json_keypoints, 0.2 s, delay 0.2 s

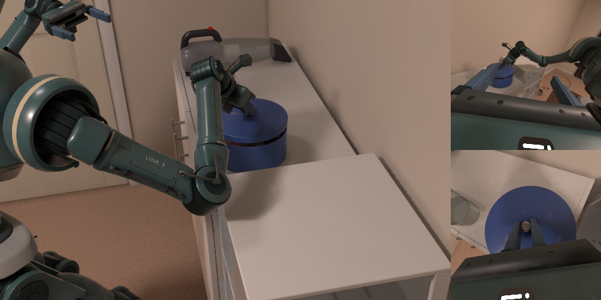R 558 -304 134, 62 -10 -78, -15 -99 1, 20. L 424 88 337, -6 -100 -7, -100 7 -6, 110. Camera -499 -1033 888, 66 50 -56, 58 -81 -6
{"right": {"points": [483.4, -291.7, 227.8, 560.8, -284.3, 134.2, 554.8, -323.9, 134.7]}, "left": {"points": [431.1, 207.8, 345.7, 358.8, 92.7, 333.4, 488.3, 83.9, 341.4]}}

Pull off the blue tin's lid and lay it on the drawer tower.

{"right": {"points": [476.6, -302.3, 240.3, 552.4, -307.3, 146.8, 548.6, -327.4, 147.0]}, "left": {"points": [431.0, 207.8, 345.7, 358.8, 92.7, 333.4, 488.2, 84.0, 341.4]}}
